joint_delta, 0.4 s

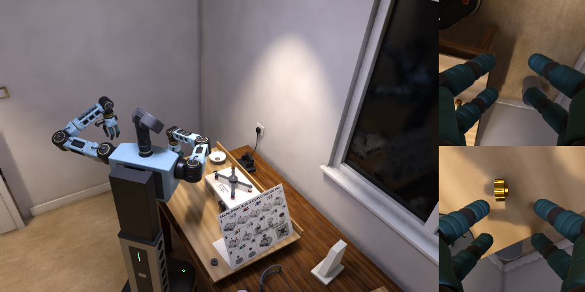R joints 81 -1 -98 60 85 -79 -43, 505 51 155, 0 0 -100, -26 97 -1, 38, tips 18 -27 131, 19 27 131, -19 27 131, -19 -27 131. L joints 116 92 -88 125 -74 113 96, 330 373 399, 0 0 -100, 49 87 0, 28, tips 19 22 131, 19 -22 131, -19 -21 131, -19 21 131. Torso joints 757. Base. Camera -1129 -682 1607, 77 20 -60, 27 -96 3

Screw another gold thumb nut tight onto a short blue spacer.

R493498497492496507495501t500500500i500500500m500500500r500500500 L500500500500500500500501t500500500i500499500m500500500r500500500 B500500500
